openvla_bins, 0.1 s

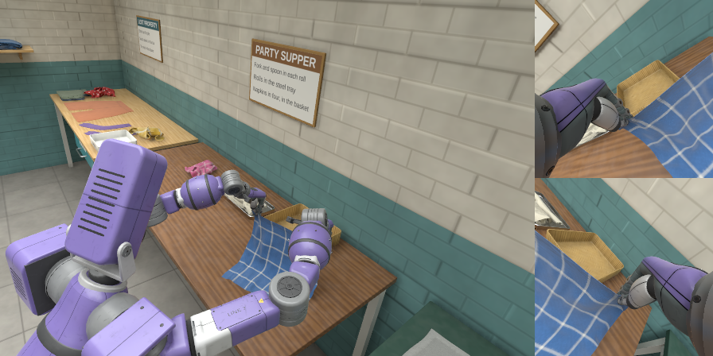R 182 230 1180, 2 82 57, 47 -51 72, 0, tips 14 42 124, 20 52 126, 5 50 125, -12 47 122. L -38 139 1316, 1 82 57, -70 41 -58, 0, tips 12 -46 123, 24 -47 125, 3 -51 128, -13 -46 122. Base. Camera 937, 7 -88 -46

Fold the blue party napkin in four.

131 131 135 128 128 128 0 128 128 128 128 128 128 128 128 128 128 128 128 131 131 135 128 128 128 0 128 128 128 128 128 128 128 128 128 128 128 128 128 128 128
